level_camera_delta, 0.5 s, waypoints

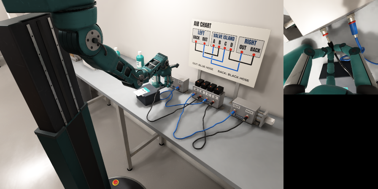R 114 656 1091, 9 99 10, -22 12 -97, 4, tips 0 -6 149, 15 9 152, -6 3 148. Base. Camera 1575, -4 55 83, 100 7 0

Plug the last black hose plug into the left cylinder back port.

R504501505501499500527t500524482i462478467m529484472 B500500500
